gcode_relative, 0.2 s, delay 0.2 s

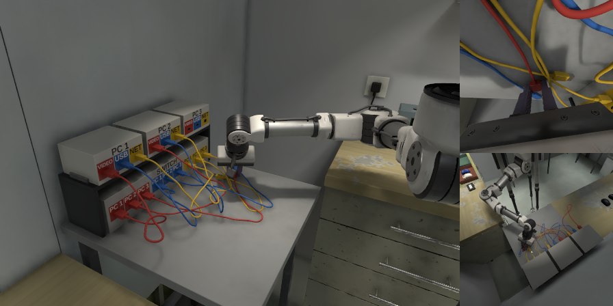R 786 -192 18, 33 -37 -87, 74 67 0, 20. Base. Camera 250 507 502, 56 -71 -43, -77 -63 3

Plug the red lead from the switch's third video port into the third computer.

G91 G1 X-7.3 Y8.0 Z18.1 A0.0 B0.0 C0.0 S0.0
